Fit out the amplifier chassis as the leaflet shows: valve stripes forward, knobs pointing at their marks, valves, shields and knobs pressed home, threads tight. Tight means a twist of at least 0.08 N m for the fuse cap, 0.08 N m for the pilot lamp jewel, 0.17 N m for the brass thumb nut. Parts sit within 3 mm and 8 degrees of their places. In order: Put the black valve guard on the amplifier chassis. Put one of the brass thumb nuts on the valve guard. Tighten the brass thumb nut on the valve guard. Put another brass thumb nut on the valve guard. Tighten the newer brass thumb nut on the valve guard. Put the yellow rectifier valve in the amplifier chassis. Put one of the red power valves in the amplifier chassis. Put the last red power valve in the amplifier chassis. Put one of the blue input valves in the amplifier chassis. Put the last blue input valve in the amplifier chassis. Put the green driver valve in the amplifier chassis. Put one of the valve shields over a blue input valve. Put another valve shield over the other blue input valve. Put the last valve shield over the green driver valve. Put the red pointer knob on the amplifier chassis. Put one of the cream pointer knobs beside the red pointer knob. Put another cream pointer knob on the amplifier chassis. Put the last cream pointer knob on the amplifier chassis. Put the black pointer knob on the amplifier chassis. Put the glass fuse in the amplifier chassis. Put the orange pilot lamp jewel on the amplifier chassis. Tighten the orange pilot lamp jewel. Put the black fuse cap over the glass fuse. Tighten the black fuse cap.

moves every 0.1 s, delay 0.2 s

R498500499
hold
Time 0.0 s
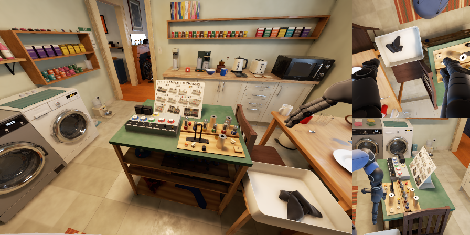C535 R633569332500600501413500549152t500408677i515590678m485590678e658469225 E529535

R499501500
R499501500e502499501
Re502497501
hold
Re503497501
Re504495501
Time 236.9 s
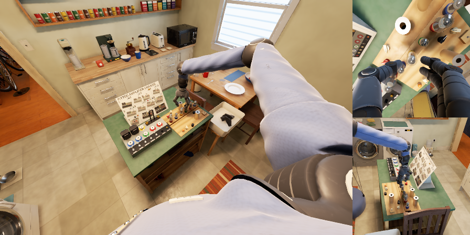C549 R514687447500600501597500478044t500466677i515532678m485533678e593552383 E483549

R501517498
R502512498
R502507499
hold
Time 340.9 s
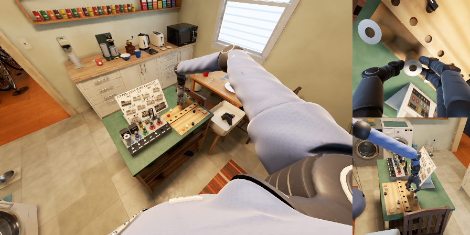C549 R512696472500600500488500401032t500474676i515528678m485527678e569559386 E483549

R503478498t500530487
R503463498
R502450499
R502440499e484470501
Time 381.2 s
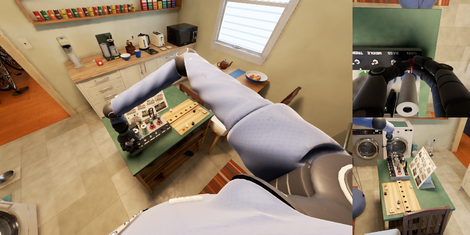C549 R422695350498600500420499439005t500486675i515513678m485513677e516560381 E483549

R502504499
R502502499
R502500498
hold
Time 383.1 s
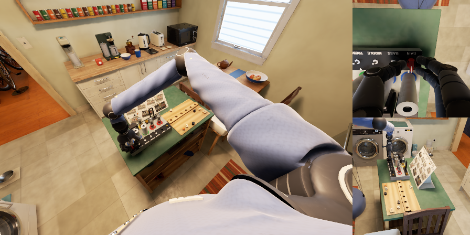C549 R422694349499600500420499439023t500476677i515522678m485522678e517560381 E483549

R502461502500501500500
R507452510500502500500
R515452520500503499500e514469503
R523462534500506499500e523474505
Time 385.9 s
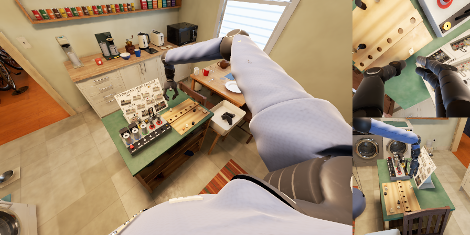C549 R489675458500600500400500498024t500476677i515522678m485522678e567546386 E483549

R501530497
R501520498e472518499
R501512498e472513500
R501505499e474511500
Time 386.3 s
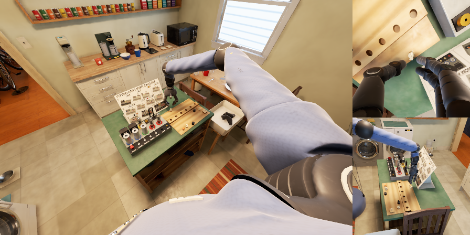C549 R489691458500600500400500498024t500476677i515522678m485522678e564557387 E483549

R502503498e477512500
Re478511500
hold
hold
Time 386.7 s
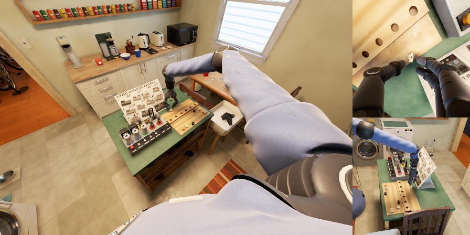C549 R489696458500600501400500498024t500476677i515522678m485522678e563559387 E483549

hold
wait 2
R502505498500502500500
R502510498500504500500
R502518498500505500500
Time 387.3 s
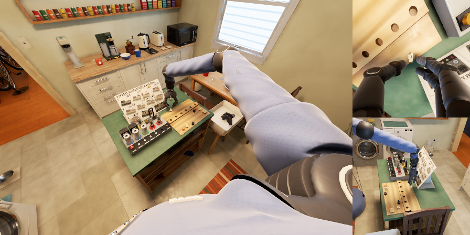C549 R489695458500600501400500498024t500476677i515522678m485522678e563559387 E483549

R502522498500506500500
R502521498500505500500
R502517498
R502512499
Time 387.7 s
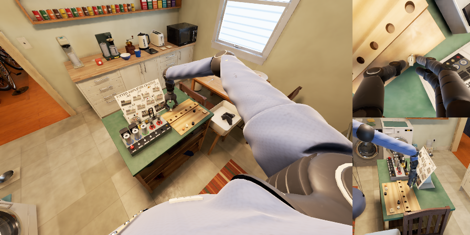C549 R489703457500600500400500506024t500476677i515522678m485522678e562564386 E483549

R502507499
R502503498
R502502498
hold
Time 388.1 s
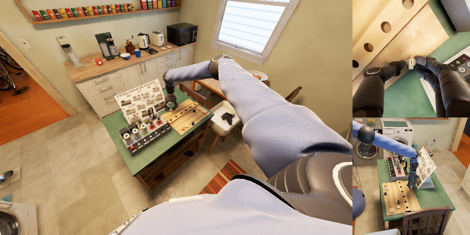C549 R489707458500600501400500507024t500476677i515522678m485522678e560568386 E483549

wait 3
Rt500505500i500495500m500496500
hold
Rt500505500i500495500m500496500
Rt500505500i500495500m500496500
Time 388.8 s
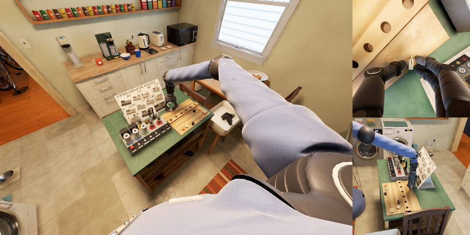C549 R489707457500600501400500507019t500479677i515520678m485520678e560569386 E483549

Rt500505500i500495500m500496500
Rt500505500i500495500m500496500
Rt500504498i500497498m500498499
Rt500505498i500496498m500497499
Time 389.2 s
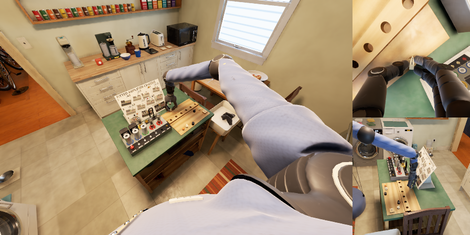C549 R489707457500600501400500507010t500483677i515515679m485517678e560568386 E483549

R502498499t500506497i500495498m500496498
R502492499t500506498m500496499
R502480499i500495499m500495499
R502466498e485485502
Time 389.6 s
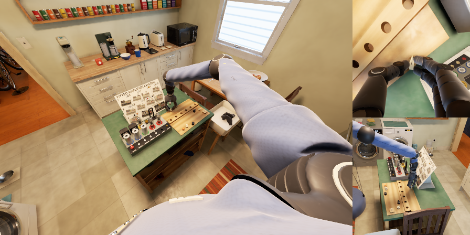C549 R489706457500600501400500507008t500485676i515514678m485516678e560568386 E483549

R502452499t500507497i500494498m500495498e486475503
R502443499t500508497i500493498m500494498
R502438499t500509497
R501437498499499500500t500510496i500492497m500493498
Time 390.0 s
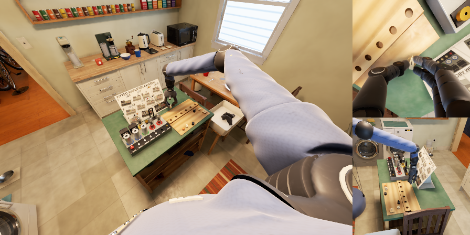C549 R489691457500600501400500507007t500485676i515514678m485515678e565559386 E483549

R497442491499491499500e483469500
R491450480499478499500t500511495i500491496m500492497e480467499
R485464470499468499500e476472499
R482482466499463500500t500512495i500490496m500491496e476481499
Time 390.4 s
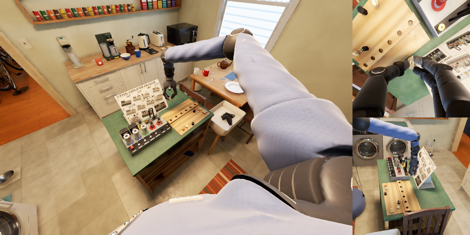C549 R487666455500600502400500498006t500485676i515513678m485515678e570544386 E483549

R481493465499461500500
R482499464499460499500t500514494i500489495m500490496
R482501463499460500500
R482501463499460500500t500515494i500488495m500489496
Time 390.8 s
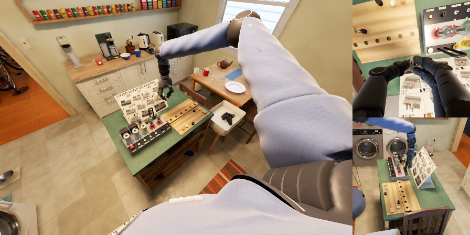C549 R479657441500600501415501447006t500486676i515513678m485515678e570530385 E483549

R482501464499460500500e469492500
R481500464499461500500t500516493i500486495m500487495e467489499
R481499464499461500500t500517492i500486494e467488498
R482501464500461500500e467491498
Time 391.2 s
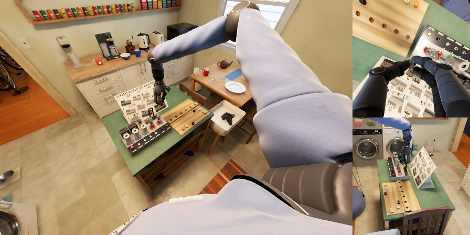C549 R471657426500600501459501409006t500486676i515513678m485515678e566525384 E483549

R482500464500460501500t500518491i500485493m500486494e467492498
R483501464499461500500e466494498
R482500464499461500500t500519491i500483493m500484494e464492497
R481501464499461500500e467499498
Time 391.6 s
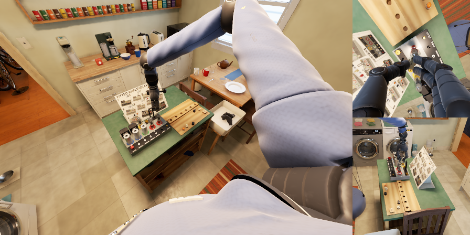C549 R463658411500600501515501401005t500486676i515513678m485515678e559517382 E483549

R481500464499460501500t500521490i500482492m500483493e472507500
R482500464499460501500e471506499
R483500464500461500500t500522489i500481491m500482492
R481500463500461500500
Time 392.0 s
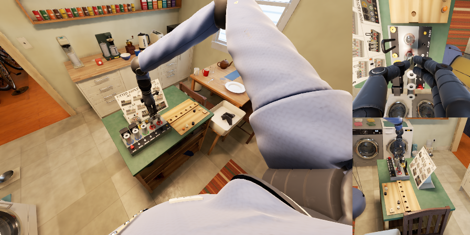C549 R454657397500600500567500426005t500486676i515513678m485514678e551513381 E483549

R480500464500460500500
R482501464499461500500
R482501464499461501500e461493491
R482500465499461501500e459491489
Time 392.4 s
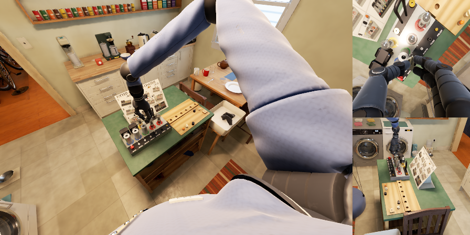C549 R446657382501600501597500475005t500486676i515513678m485514678e540509379 E483549

R482503464500460501500
R482508464500460500500
R484520467500464500500
R486535472499470500500
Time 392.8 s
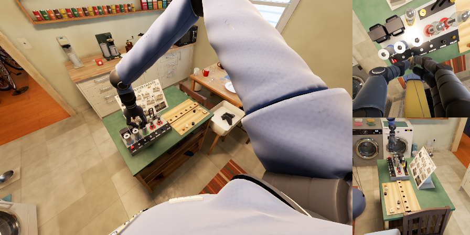C549 R438659367500600501595500532005t500486676i515513678m485514678e527503374 E483549

R492546481499480501500e473549507
R497547491499491501500e486555512
R502542498500498501500
R503534499e490539506
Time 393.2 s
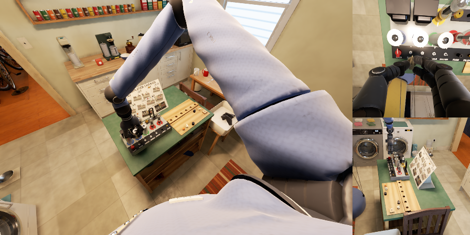C549 R432674358501600500576500565005t500486676i515513678m485514678e515511374 E483549

R501524498e494537506
R501515498e497532505
R501508499e497522503
hold
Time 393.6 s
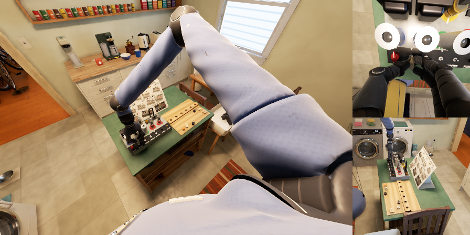C549 R432686357500600500576500565005t500486676i515513678m485514678e514526377 E483549

R501501500
hold
hold
hold
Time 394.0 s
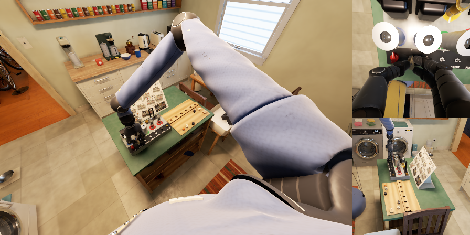C549 R432688357500600500576500565005t500486676i515513678m485514678e515530378 E483549

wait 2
R502501499
R501503499
R501505499501499500500
R500505499
R500505499501499501500
R501505499
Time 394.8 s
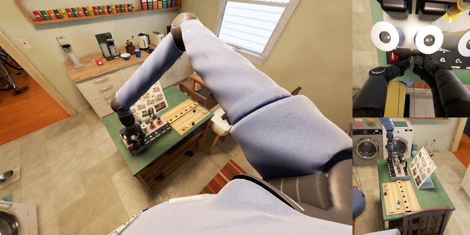C549 R432689357500600501576500565005t500486676i515513678m485514678e514531378 E483549

R502505499
R502505499
R502505499
R501505499
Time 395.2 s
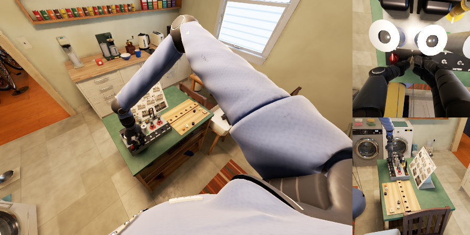C549 R432691357499600501575500566005t500486676i515513678m485514678e514533378 E483549

R501505499
R502505499
R502504499
hold
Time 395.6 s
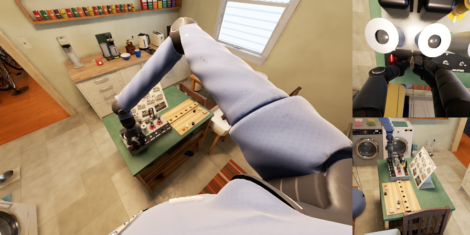C549 R432693357499600501575500566005t500486676i515513678m485514678e513534378 E483549

hold
hold
R502504499
R502507499
R502508499
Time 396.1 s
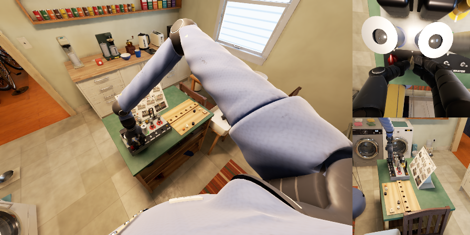C549 R432694357499600501575500566005t500486676i515513678m485514678e513535378 E483549

R502510499
R502511499
R502511499
hold
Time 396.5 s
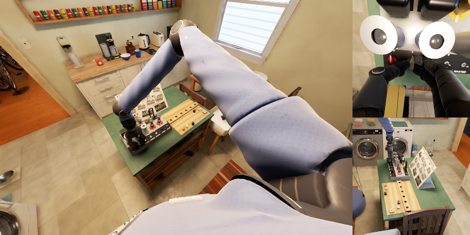C549 R431695358499600502575500566005t500487676i515513678m485514678e513536379 E483549

hold
R502508499
R502505499
R502502499
R502501499
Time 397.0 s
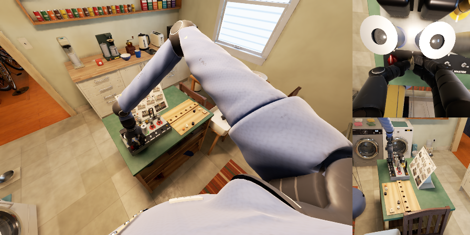C549 R431695358499600502575500566005t500487675i515514678m485514677e512536379 E483549

R502500499
hold
hold
Rt500512495i500490496m500491496
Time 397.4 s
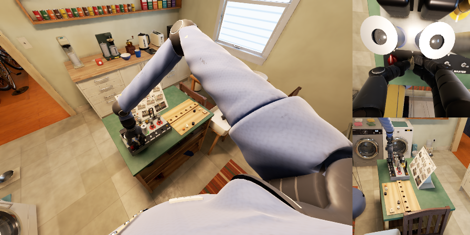C549 R432694357499600501575500566005t500487676i515513678m485514678e513536378 E483549

Rt500500499i500499500m500499500
Rt500499500i500502500m500501500
Rt500498500i500503500m500502500
Rt500497500i500504500m500504500
Rt500493500i500506500m500506500
Rt500492500
Ri500504500m500503500
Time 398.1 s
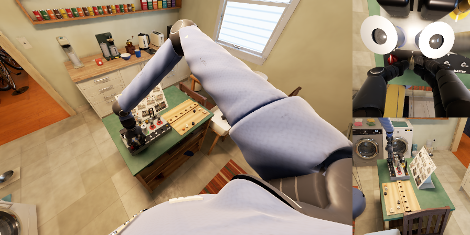C549 R432694357499600501575500566011t500484676i515517678m485517678e513536378 E483549

Rt500498501
hold
R502497499
R502492499
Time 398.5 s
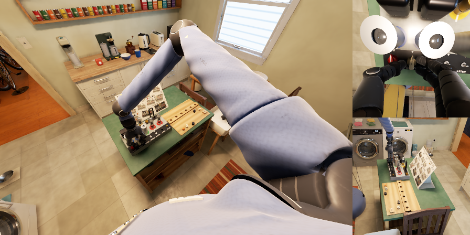C549 R432695357499600501575500566024t500476676i515522678m485522678e513536378 E483549

R502480500
R504467502500501500500
R512460510500506500500
R526462519500514500500e528478504
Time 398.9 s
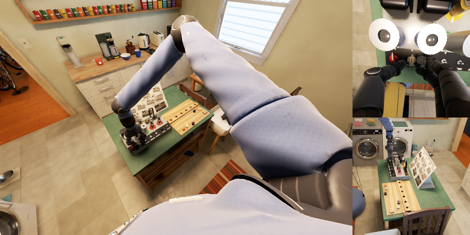C549 R432689357499600502575500566023t500476677i515522678m485522678e515533378 E483549

R539472530499521500500e538486507
R547486536499524500500
R550497539499526500500
R550500539500527499500
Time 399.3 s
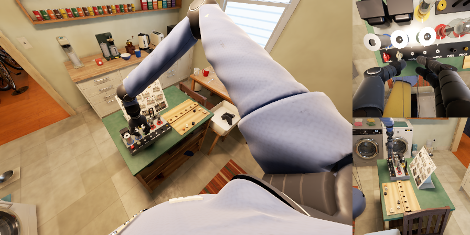C549 R441675365499600502586500551023t500476677i515522678m485522678e529521381 E483549

R549499539500527499500
R549499538500527500500e541509504
R550499538500527500500e539508502
R551500539500527500500e537509501
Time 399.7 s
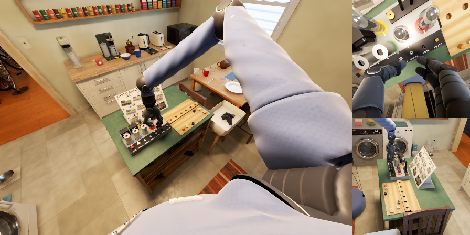C549 R461674381499600501599500515023t500476677i515522678m485522678e552523384 E483549

R551500540500527499500e534510500
R551500540500527499500e531510499
R550500539500527500500e537521498
R550499539501527500500e537527498
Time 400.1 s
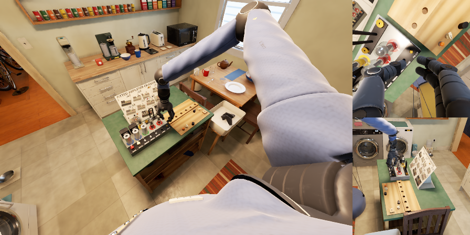C549 R484673400499600500596501471023t500476677i515522678m485522678e574524384 E483549

R551500539500526499500
R550498540500526499500
R549500538500527500500
R550500539501527500500
